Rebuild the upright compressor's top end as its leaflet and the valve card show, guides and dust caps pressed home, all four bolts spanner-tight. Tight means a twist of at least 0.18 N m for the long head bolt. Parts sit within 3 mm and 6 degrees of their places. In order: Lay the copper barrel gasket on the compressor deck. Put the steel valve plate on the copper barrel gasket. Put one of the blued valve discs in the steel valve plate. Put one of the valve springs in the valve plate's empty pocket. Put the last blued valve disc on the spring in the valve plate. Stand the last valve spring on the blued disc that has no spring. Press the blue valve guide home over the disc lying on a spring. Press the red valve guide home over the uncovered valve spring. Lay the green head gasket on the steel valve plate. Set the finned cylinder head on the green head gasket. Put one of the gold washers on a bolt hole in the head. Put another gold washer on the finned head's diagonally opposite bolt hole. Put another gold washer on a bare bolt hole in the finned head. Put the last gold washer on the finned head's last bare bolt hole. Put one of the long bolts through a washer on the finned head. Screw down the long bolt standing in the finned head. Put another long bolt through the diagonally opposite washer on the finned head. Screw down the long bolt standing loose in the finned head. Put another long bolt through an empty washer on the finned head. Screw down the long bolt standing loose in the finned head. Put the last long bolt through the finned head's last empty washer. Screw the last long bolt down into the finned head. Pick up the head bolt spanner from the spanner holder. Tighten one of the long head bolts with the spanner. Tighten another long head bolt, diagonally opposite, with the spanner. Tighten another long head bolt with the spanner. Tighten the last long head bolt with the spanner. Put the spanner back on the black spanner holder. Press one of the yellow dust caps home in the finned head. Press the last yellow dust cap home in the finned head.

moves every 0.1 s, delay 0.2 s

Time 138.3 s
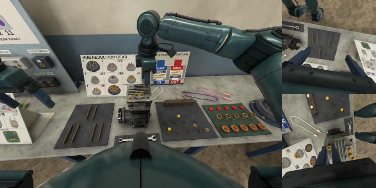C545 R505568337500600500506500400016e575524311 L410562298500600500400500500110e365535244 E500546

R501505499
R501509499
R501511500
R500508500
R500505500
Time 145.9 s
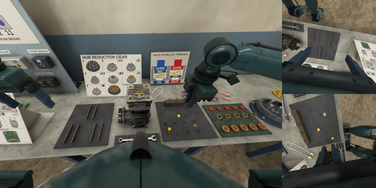C545 R544575315500600500506500400016e614530288 L410562298500600500400500500110e365535245 E500546

R453470505
R450479505500500500500
R448488505e453486526
R450499505e455490521
R456507504
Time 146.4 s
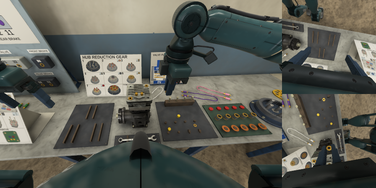C545 R519562317500600500506500400016e592521304 L410562298500600500400500500110e365535245 E500546

R473515502
R490518501
R499513501
hold
hold
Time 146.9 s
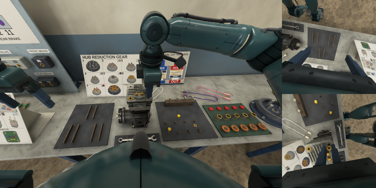C545 R506567318500600500506500400016e580522309 L410562298500600500400500500110e365535245 E500546

hold
R501505500
R501509500
R501511499
R501509499
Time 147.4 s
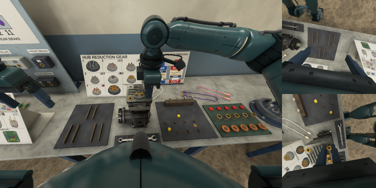C545 R507569318500600500506500400016e581522309 L410562298500600500400500500110e365535245 E500546

R501505500
hold
hold
R500500500500500500510
R500500500500500500503
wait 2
